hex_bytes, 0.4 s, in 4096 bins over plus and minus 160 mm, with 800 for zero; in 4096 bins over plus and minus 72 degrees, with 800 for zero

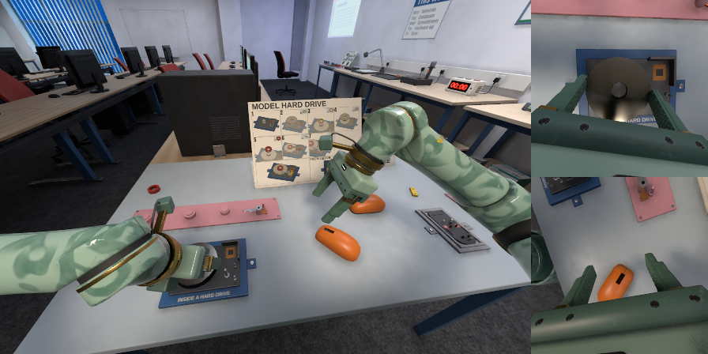R 138 311 299, -42 91 -1, -3 0 100, 75. L -155 378 195, 5 90 43, 99 0 -10, 93. Base. Camera 429, 0 61 79, 100 0 0

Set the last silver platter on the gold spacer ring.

8008008008008008005197D77FF8578008008002E9800800800
